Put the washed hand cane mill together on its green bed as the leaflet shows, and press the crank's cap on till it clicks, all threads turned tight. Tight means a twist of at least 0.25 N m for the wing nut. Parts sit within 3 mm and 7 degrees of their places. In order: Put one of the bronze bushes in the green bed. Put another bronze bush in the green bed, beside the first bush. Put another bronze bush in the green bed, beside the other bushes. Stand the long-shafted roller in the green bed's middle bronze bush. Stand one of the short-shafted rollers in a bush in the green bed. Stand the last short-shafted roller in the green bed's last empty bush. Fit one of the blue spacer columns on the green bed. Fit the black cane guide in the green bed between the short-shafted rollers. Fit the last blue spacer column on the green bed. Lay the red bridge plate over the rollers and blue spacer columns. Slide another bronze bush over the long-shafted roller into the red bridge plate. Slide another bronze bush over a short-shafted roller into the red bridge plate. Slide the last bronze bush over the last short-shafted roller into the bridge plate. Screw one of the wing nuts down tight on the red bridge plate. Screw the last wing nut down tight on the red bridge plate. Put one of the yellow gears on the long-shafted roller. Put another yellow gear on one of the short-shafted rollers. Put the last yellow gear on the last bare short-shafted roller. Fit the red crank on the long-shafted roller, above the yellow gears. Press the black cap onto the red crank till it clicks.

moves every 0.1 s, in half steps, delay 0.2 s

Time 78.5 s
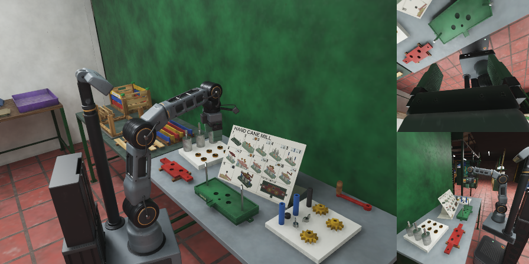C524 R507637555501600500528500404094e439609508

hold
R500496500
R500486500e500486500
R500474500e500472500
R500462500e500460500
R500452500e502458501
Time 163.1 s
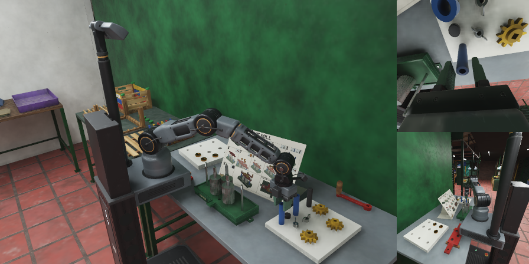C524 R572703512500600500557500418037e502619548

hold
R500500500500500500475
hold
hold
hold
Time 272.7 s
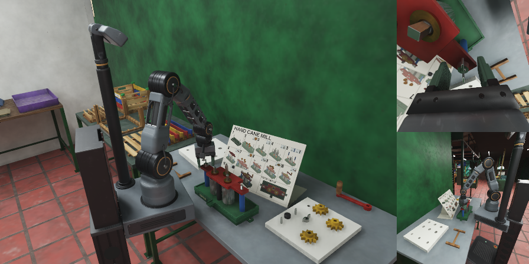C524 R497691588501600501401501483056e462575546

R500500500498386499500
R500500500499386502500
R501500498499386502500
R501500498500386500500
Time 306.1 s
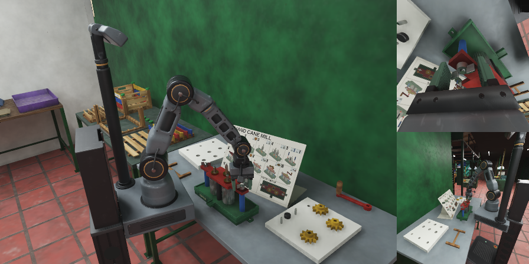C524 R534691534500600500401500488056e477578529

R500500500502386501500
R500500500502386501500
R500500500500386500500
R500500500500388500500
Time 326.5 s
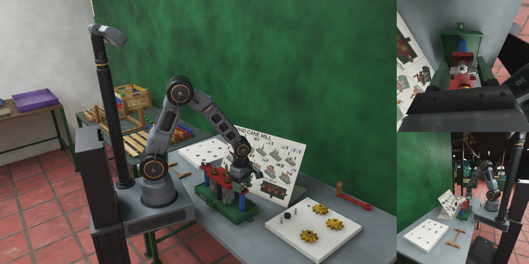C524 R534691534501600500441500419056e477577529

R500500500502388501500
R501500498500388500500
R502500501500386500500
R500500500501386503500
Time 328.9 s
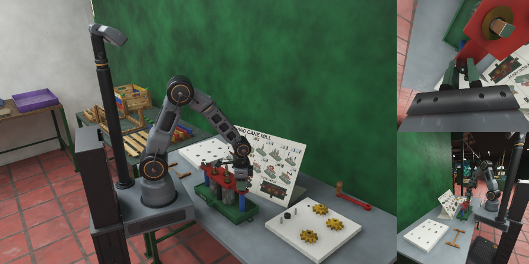C524 R534691534500600500516500599020e477578529

R502500501498604499500
R502500501498604499500
R503498499498604499500
R501498498498604499500
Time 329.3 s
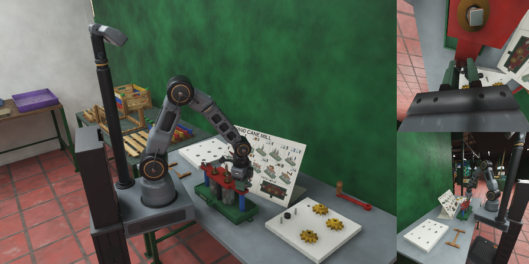C524 R534691534500600500560500580020e477578529

R501498498498604499500
R500498500498602499500
R500498500498602499500
R500498500498602499500
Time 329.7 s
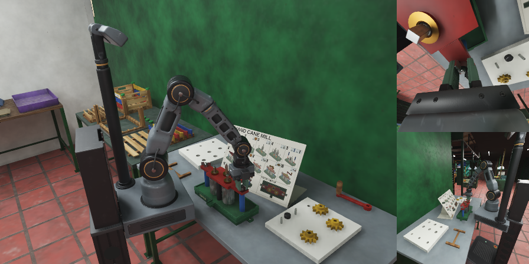C524 R534691534500600500598500518020e478578529

R498498499500604500500
R498498499500604500500
R498498499500604500500
R498498499500604500500
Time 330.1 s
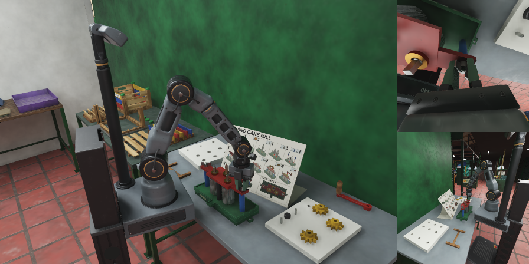C524 R534691534501600499584499446020e477578529

R498498499500602500500
R497498501500602500500
R497498501500604500500
R497498501500604500500
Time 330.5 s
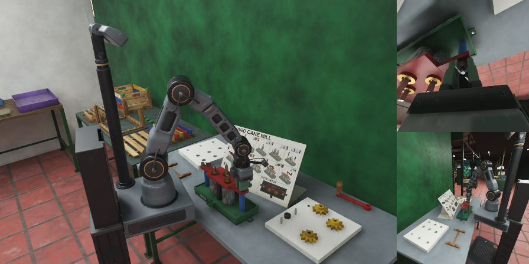C524 R534691534500600499525499403020e478578529

R497498501500604500500
R497498501500600500500
R497498501500588500500
R499498502500572500500
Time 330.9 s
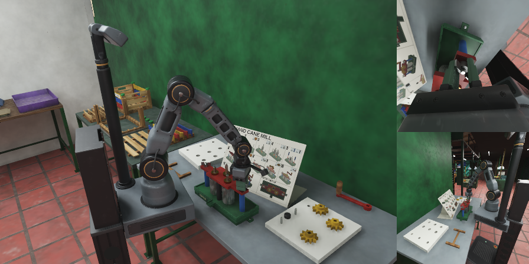C524 R534691533500600499452500412020e478578529

R499498502500544500500
hold
hold
hold
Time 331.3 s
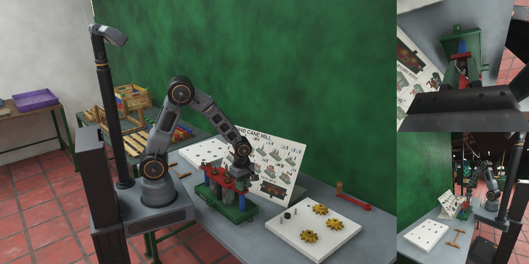C524 R534691533500600499417499445020e478578529

R499498502501504498514
hold
hold
hold
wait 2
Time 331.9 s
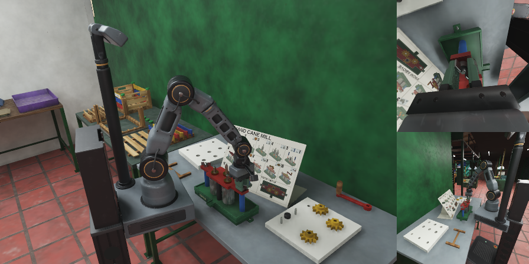C524 R534691533500600499415500447025e478578529

R500500500500502500500
hold
R500496500
R500488500
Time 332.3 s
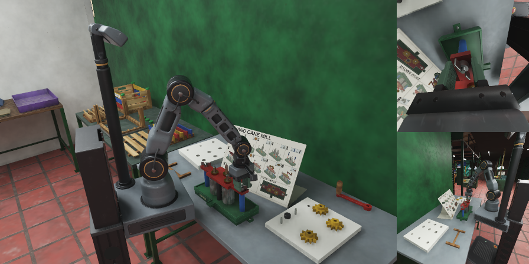C524 R534691534500600500414500448034e477578529

R500476500
R500466500
R512462491
R533464475500498500500
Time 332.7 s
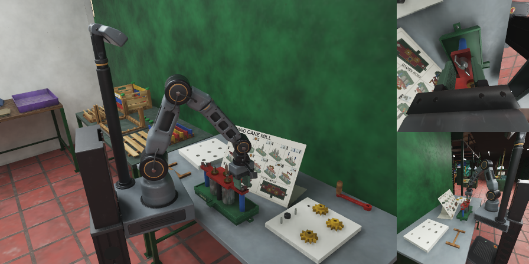C524 R534688534500600500414500448034e475577528

R556480459500496500500
R573508445500496500500
R584530440500496500503
R586540436500496500500
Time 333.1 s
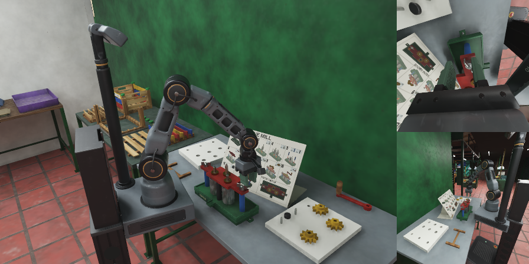C524 R542682527501600500415500447034e475576527

R585542438500494500504
R583544437
R585546438500496500500
R585548438500496500500
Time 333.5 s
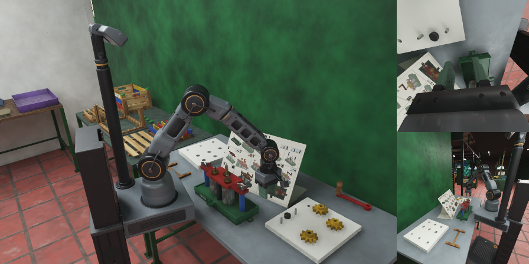C524 R560690514500600500417500444038e491586522

R585548438499494497504
R585546438
R581544441499496497500
R577542443500496500500
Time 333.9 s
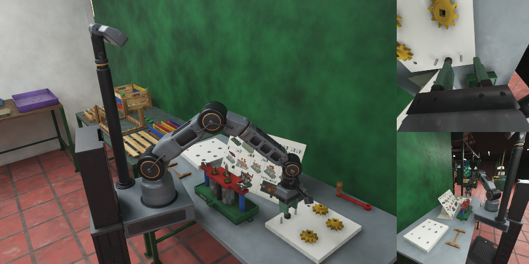C524 R577700501500600500419500441042e506601515

R564538454500496500500
R540532470
R521522487
R509510496
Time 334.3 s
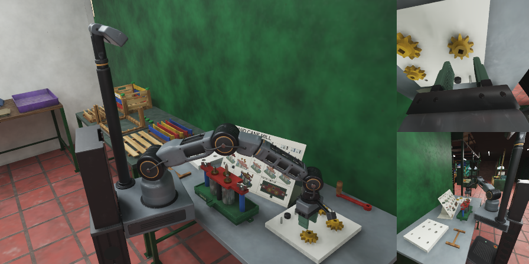C524 R591707490499600500420500439042e516621509

hold
R500500500
hold
hold
R497512501
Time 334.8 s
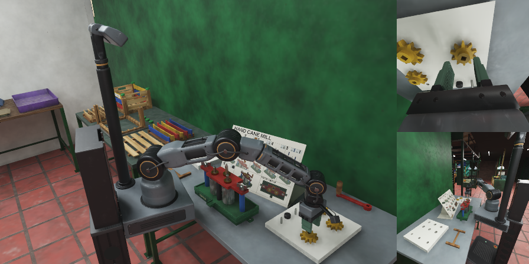C524 R593710489500600500421500439042e518626508

R497524501
R497536501
R499540502
R497536501
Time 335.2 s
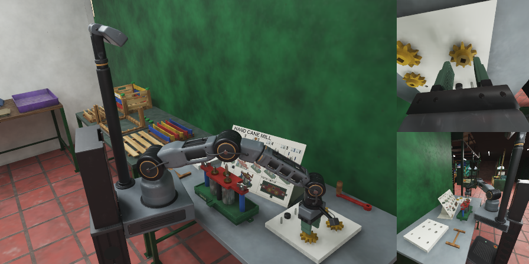C524 R593714489500600500421500439042e518627508

R500524500
R500512500
R500504500
hold
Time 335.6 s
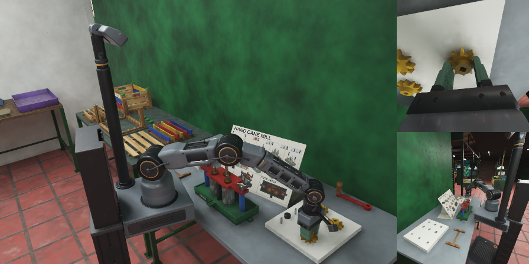C524 R593720489500600500421500439042e519631507

R500500500500500500474
hold
hold
hold
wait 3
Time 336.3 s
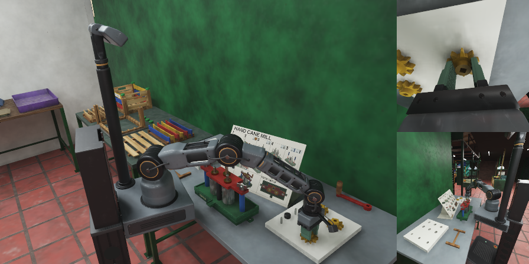C524 R593720489500600500421500439030e519631507

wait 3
R500492500
R499480502500498500500
R493460508500496500500
R480446518500492500500
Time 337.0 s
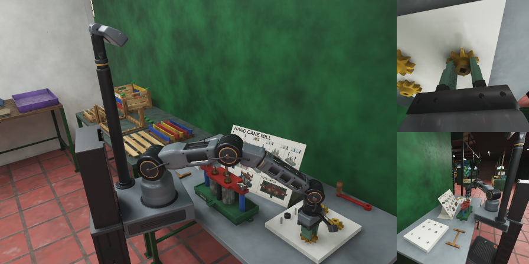C524 R593720489500600500421500439029e519631507

R463440536500474500500
R448444553500456500500
R440448564500450500500
R434448566500450500500
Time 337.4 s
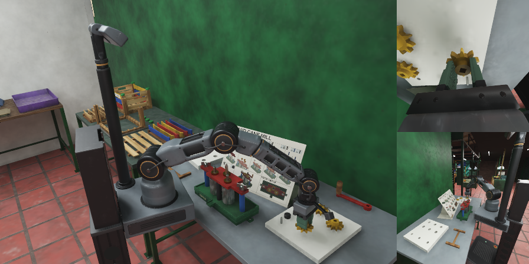C524 R587709494500600500430500429029e516619510

R433446568502448501500
R433446568501448503500
R433448568501450503500
R435448569500450500500
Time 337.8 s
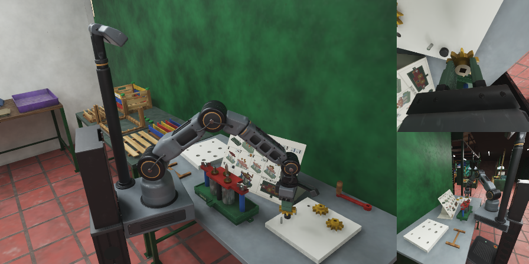C524 R574698508501600500460500408029e506601517

R435448569500448500500
R433448568502446501500
R434450566501444503500
R436454567501444503500
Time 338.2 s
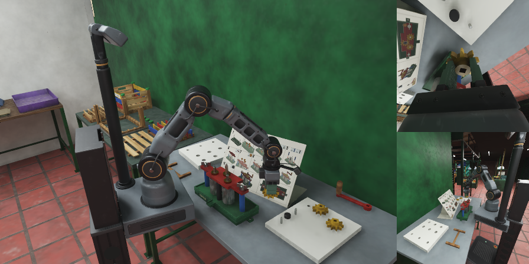C524 R560687523501600500496500400029e494587524

R435458569500446500500
R432460569500450500500
R430462573502450501500
R430466573501448503500
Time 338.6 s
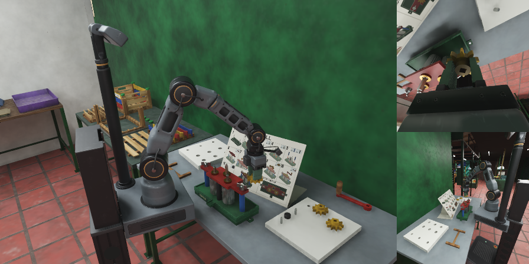C524 R547678537501600500535499406029e480579529

R431470571499448502500
R432474569500448500500
R436482567502448501500
R442492561502452501500
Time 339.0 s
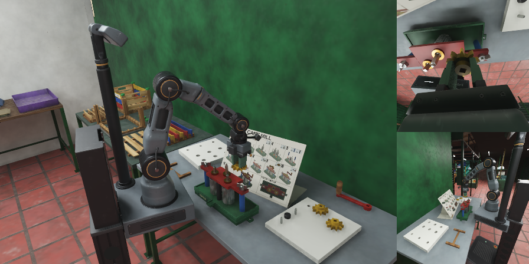C524 R532671552500600499567499426029e466574531

R462504542502468501500
R480510523502484501500
R493508508499494502500
R498502503
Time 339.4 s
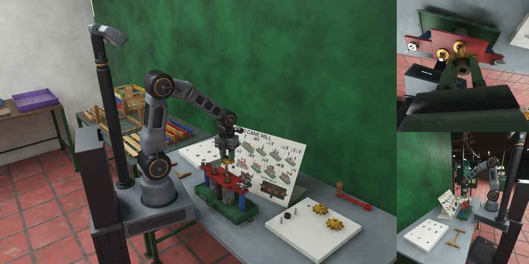C524 R521671563500600500585500447029e458572532

hold
hold
hold
hold
hold
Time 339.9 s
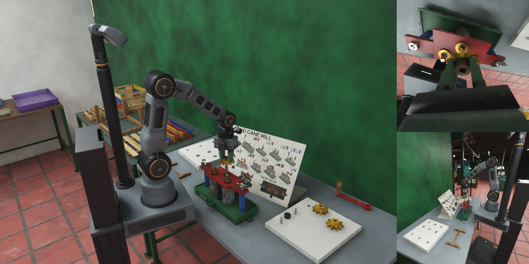C524 R521672564500600500586500449029e459572533

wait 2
R499512502501498498500
R498522503501496498500
R498524503
R499518502
R498510499
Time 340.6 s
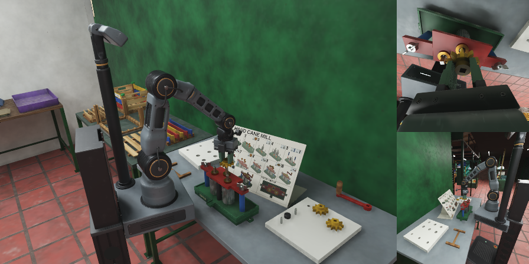C524 R521674564501600500587499450029e460572533

hold
R500498500
hold
R500500500
R500512500
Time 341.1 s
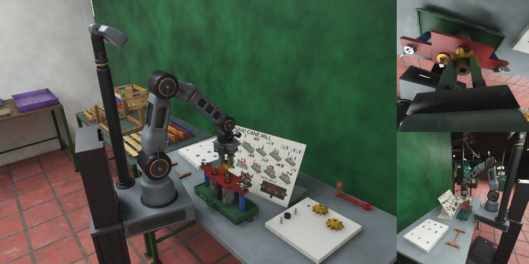C524 R521677564501600500587499450029e462573534

R500524500
R500526500
R500522500
R498520499
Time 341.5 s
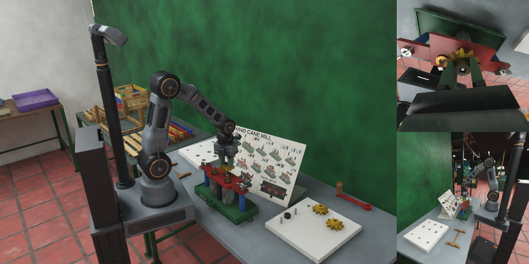C524 R521680564500600500587500450029e463573535

R498518499
R500516500
R500514500
R500508500
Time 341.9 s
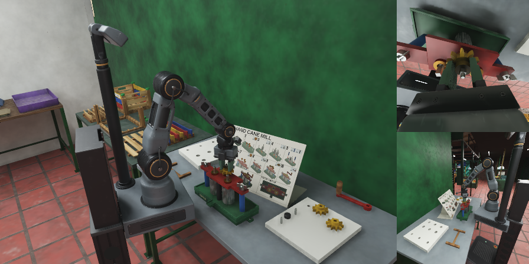C524 R521685564501600500587499450029e466574537

hold
hold
R501502498500500500510
R501502498500500500509
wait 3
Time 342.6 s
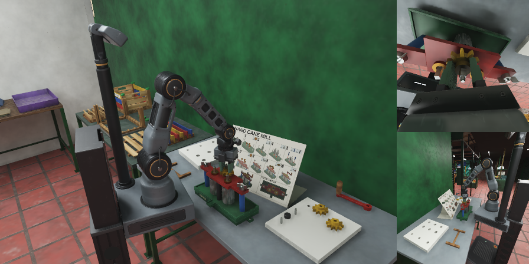C524 R521686564501600500587499450029e468575537

hold
R500492500
R500478500
R500458500
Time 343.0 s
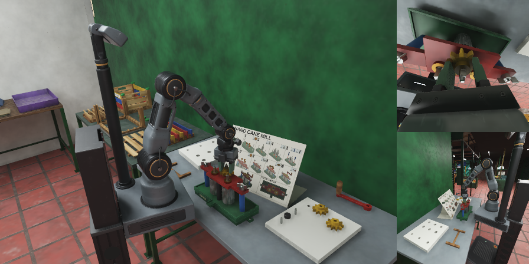C524 R521686564501600500587499450038e468575537

R500442500
R500440500
R500452500
R500472500
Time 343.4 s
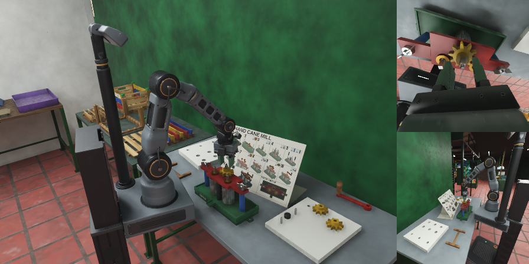C524 R521677564501600500587499450038e463573535

R500490500
hold
R500500500
hold
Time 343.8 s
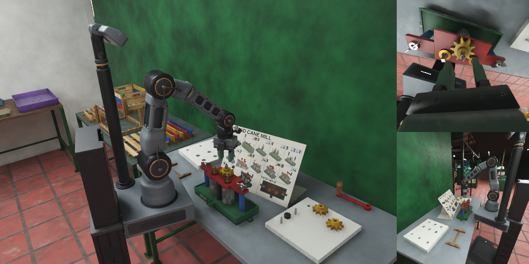C524 R521672564501600500587499450038e458572532

B500500501
B500500506
B500500512
B499500519
B499500525
R499500502 B499500532
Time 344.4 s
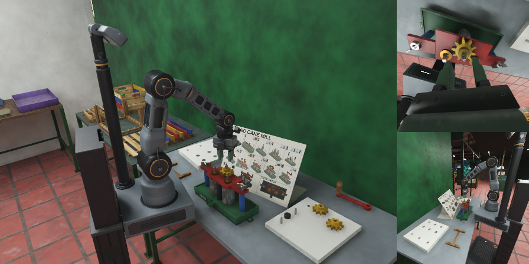C524 R520672566501600500587499451038e458572533

B499500537
B499500543
B499500548
B498500553
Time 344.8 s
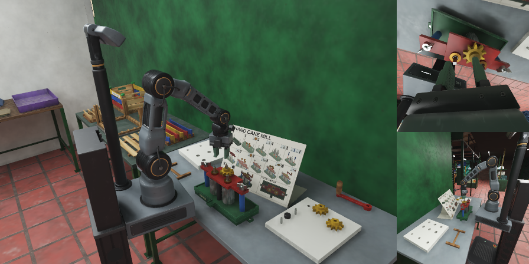C524 R515672573501600500591499459038e457572535

B498500558
B498500563
B498500567
B498500571
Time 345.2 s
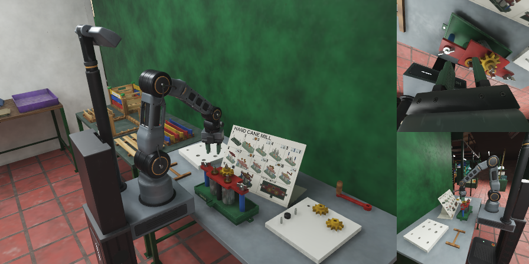C524 R505672585501600500596499474038e454572539

B498500575
B497500578
R498500501 B497500581
B498500584
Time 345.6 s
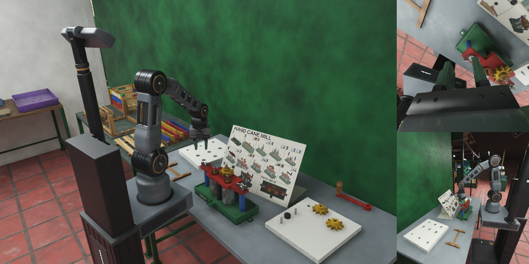C524 R490672599501600500600499494038e449572543

B498500586
B497500587
B497500588
B497500589
